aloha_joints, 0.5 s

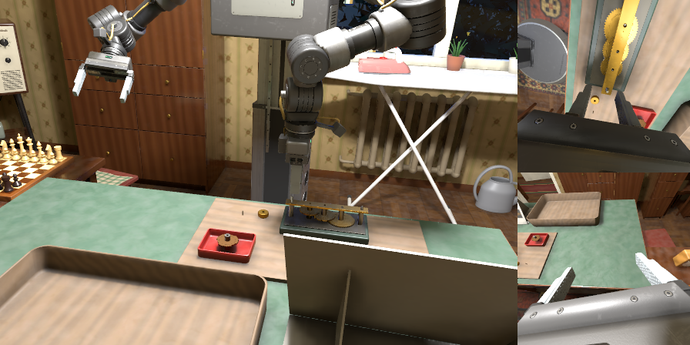R joints -7 53 2 138 -52 -45 -103, 457 -345 257, 78 19 -60, 33 -94 13, 110. L joints 78 27 -105 95 -70 -13 75, 494 204 115, 0 0 -100, 99 15 0, 44. Torso joints 855. Base. Camera 1345 394 539, -86 -29 -42, -33 94 3
[1.353, 0.476, -1.825, 1.650, -1.230, -0.219, 1.308, 0.40, -0.116, 0.930, 0.042, 2.402, -0.900, -0.785, -1.795, 1.00, 0.855, 0.000, 0.000, 0.000]

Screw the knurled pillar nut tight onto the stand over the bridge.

[1.283, 0.265, -1.884, 1.453, -1.151, -0.229, 1.330, 0.40, -0.117, 0.926, 0.042, 2.401, -0.898, -0.787, -1.801, 1.00, 0.856, 0.000, 0.000, 0.000]
